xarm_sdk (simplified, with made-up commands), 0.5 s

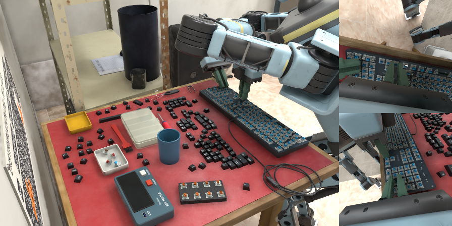R 402 51 789, -58 45 -68, 57 82 5, 10. L 309 93 786, 2 3 -100, -82 57 0, 9. Base. Camera 70 1089 1346, 41 -73 -54, -88 -48 -2
right.set_servo_cartesian([401.6, 51.1, 788.5, 175.7, -46.8, 148.2])
right.set_gripper_position(79)
left.set_servo_cartesian([309.4, 92.7, 785.7, -179.9, 2.4, -124.8])
left.set_gripper_position(70)
base.move(0.0, 0.0, 0.0)

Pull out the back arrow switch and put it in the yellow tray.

right.set_servo_cartesian([401.3, 50.1, 778.8, 176.5, -45.9, 147.7])
right.set_gripper_position(76)
left.set_servo_cartesian([309.4, 92.7, 784.7, -180.0, 2.3, -124.8])
left.set_gripper_position(0)
base.move(-0.2, -0.1, 0.0)
